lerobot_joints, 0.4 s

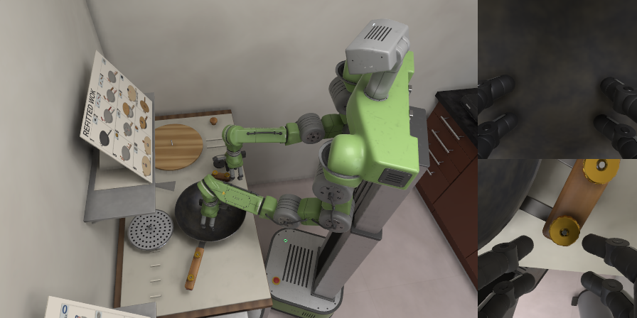R joints -23 -24 96 22 39 -116 117, 457 -40 106, 0 0 -100, 56 -83 0, 40, tips 19 -27 146, 18 29 147, -18 29 147, -18 -29 147. L joints -4 -16 63 48 39 -116 -46, 488 170 30, 1 -1 -100, -4 100 -1, 71, tips 18 43 147, 18 -43 146, -18 -43 147, -18 41 146. Torso joints 775. Base. Camera 200 825 1327, 16 -61 -78, -96 -29 2
{"right_j1.pos": -22.6, "right_j2.pos": -23.9, "right_j3.pos": 96.3, "right_j4.pos": 21.9, "right_j5.pos": 38.8, "right_j6.pos": -115.8, "right_j7.pos": 117.4, "right_grip.pos": 31, "right_thumb_x.pos": 18.7, "right_thumb_y.pos": -27.0, "right_thumb_z.pos": 146.2, "right_index_x.pos": 18.4, "right_index_y.pos": 28.7, "right_index_z.pos": 147.0, "right_middle_x.pos": -18.4, "right_middle_y.pos": 28.9, "right_middle_z.pos": 146.8, "right_ring_x.pos": -18.4, "right_ring_y.pos": -28.7, "right_ring_z.pos": 146.6, "left_j1.pos": -3.6, "left_j2.pos": -16.3, "left_j3.pos": 63.3, "left_j4.pos": 47.9, "left_j5.pos": 38.8, "left_j6.pos": -115.7, "left_j7.pos": -45.9, "left_grip.pos": 56, "left_thumb_x.pos": 18.4, "left_thumb_y.pos": 43.2, "left_thumb_z.pos": 146.6, "left_index_x.pos": 18.4, "left_index_y.pos": -43.5, "left_index_z.pos": 146.5, "left_middle_x.pos": -18.4, "left_middle_y.pos": -43.3, "left_middle_z.pos": 146.5, "left_ring_x.pos": -18.4, "left_ring_y.pos": 41.4, "left_ring_z.pos": 146.2, "t1.pos": 775.0, "forward.pos": 0.0, "left.pos": 0.0, "turn_left.pos": 0.0}

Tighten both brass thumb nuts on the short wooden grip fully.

{"right_j1.pos": -22.7, "right_j2.pos": -23.0, "right_j3.pos": 96.0, "right_j4.pos": 25.4, "right_j5.pos": 42.4, "right_j6.pos": -122.3, "right_j7.pos": 121.5, "right_grip.pos": 28, "right_thumb_x.pos": 18.7, "right_thumb_y.pos": -25.8, "right_thumb_z.pos": 146.1, "right_index_x.pos": 18.4, "right_index_y.pos": 25.7, "right_index_z.pos": 146.3, "right_middle_x.pos": -18.4, "right_middle_y.pos": 26.6, "right_middle_z.pos": 146.7, "right_ring_x.pos": -18.4, "right_ring_y.pos": -26.7, "right_ring_z.pos": 146.7, "left_j1.pos": -3.8, "left_j2.pos": -15.9, "left_j3.pos": 61.6, "left_j4.pos": 47.5, "left_j5.pos": 37.6, "left_j6.pos": -114.3, "left_j7.pos": -46.8, "left_grip.pos": 54, "left_thumb_x.pos": 18.4, "left_thumb_y.pos": 42.6, "left_thumb_z.pos": 146.6, "left_index_x.pos": 18.4, "left_index_y.pos": -40.5, "left_index_z.pos": 148.3, "left_middle_x.pos": -18.4, "left_middle_y.pos": -43.2, "left_middle_z.pos": 146.6, "left_ring_x.pos": -18.4, "left_ring_y.pos": 40.5, "left_ring_z.pos": 147.2, "t1.pos": 774.1, "forward.pos": -0.1, "left.pos": -0.2, "turn_left.pos": 0.0}
